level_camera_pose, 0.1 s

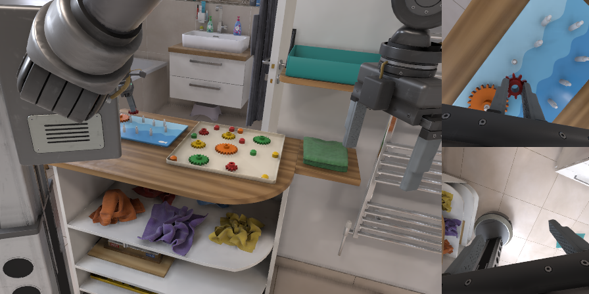R 232 204 400, 0 100 0, 28 0 -96, 110. L -361 528 1393, 24 97 4, 15 0 -99, 23. Base. Camera 619, 3 45 89, 100 -6 0
R558551350500600500528500404110 L410632598524597504515500401023 B500500500

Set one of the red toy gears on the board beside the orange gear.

L406635599523597505518501402013
